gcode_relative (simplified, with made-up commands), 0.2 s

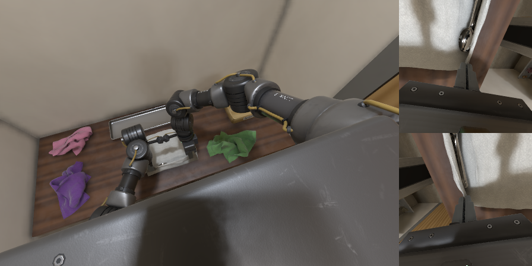R 391 -78 43, -34 0 -94, 94 -1 -34, 2. L 394 109 42, -34 0 -94, -94 1 34, 2. Base. Camera 110 -22 820, 43 -16 -89, -34 -94 0

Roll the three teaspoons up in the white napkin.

T1 G91 G1 X7.5 Y0.8 Z-1.5 A0.0 B0.0 C0.0 S2.9
T2 G91 G1 X7.8 Y-0.9 Z-1.0 A0.0 B0.0 C0.0 S2.9
